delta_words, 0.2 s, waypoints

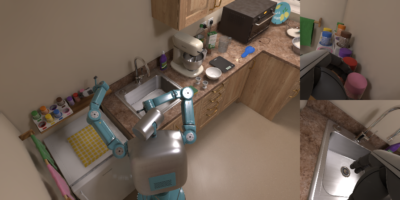R -111 1325 1046, 0 100 0, -20 0 98, 96, tips 15 -12 123, 21 106 124, 4 106 125. L -632 1260 1223, -61 55 57, 68 0 73, 51, tips 15 -14 124, 22 -79 125, 4 -80 125. Base. Camera 2399, -5 75 66, 100 6 0

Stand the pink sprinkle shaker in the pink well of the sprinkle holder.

R right 0 L right 0 close 6t500496500i500504500m500504500 B500500500
